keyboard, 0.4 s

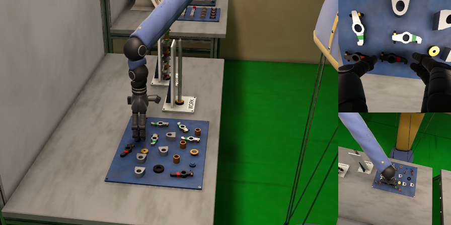R -120 980 1529, 1 100 0, -7 0 -100, 88, tips 0 -56 177, 15 54 178, -15 55 178. Base. Camera 1022, 0 51 86, 100 0 0

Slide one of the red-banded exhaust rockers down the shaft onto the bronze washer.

> f14
